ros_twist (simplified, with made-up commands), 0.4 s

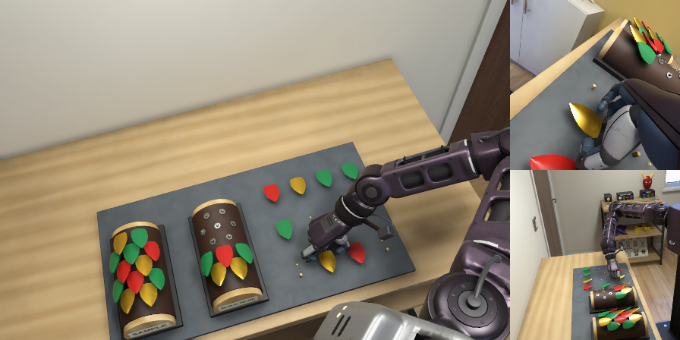R 331 -212 14, -13 9 -99, 44 90 2, 26, tips 13 13 90, 14 66 92, 5 37 62, -8 34 55, -18 33 50. Base. Camera 70 112 961, 46 -32 -83, -66 -75 -8

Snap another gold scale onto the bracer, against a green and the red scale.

twist: {linear: {x: -0.001, y: 0.000, z: -0.002}, angular: {x: 0.00, y: 0.00, z: 0.00}}
gripper: {position: 0.019}
thumb: {thumb_x: 0.000, thumb_y: 0.012, thumb_z: 0.000}
index: {index_x: 0.000, index_y: -0.013, index_z: 0.000}
middle: {middle_x: 0.000, middle_y: 0.000, middle_z: 0.000}
ring: {ring_x: 0.000, ring_y: 0.000, ring_z: 0.000}
little: {little_x: 0.000, little_y: 0.000, little_z: 0.000}
cmd_vel: {linear: {x: 0.000, y: 0.000}, angular: {z: 0.000}}
